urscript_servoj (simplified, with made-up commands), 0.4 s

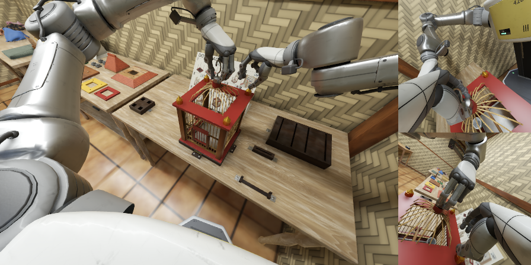R joints 115 61 -113 122 34 -18 86, 617 0 333, 22 26 -94, 61 72 34, 33, tips 14 26 134, 26 75 135, 7 75 135, -11 44 71. L joints 91 59 -59 99 131 -79 -46, 577 104 350, 1 -1 -100, 34 94 0, 16, tips 16 -35 134, 26 -68 135, 6 -67 135, -11 -45 61. Torso joints 669. Base. Camera 130 24 583, 61 20 -77, 31 -95 0
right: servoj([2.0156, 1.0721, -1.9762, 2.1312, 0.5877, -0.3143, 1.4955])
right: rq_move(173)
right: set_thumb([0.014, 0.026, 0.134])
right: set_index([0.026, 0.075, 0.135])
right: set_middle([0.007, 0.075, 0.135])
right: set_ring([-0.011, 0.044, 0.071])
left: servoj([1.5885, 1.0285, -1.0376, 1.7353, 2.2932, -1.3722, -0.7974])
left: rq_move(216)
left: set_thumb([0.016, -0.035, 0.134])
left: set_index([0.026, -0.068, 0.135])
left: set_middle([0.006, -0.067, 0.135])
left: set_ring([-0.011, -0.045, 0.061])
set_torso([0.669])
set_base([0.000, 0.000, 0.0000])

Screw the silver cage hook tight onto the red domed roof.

right: servoj([2.0135, 1.0726, -1.9741, 2.1336, 0.5852, -0.3167, 1.4968])
right: set_index([0.026, 0.076, 0.135])
right: set_middle([0.007, 0.076, 0.135])
left: servoj([1.5941, 0.8767, -0.9864, 1.5387, 2.3785, -1.7056, -1.1933])
left: rq_move(252)
left: set_thumb([0.017, -0.057, 0.126])
left: set_index([0.023, -0.055, 0.131])
left: set_middle([0.006, -0.056, 0.130])
left: set_ring([-0.011, -0.047, 0.060])
set_torso([0.670])
set_base([0.000, 0.000, 0.0001])
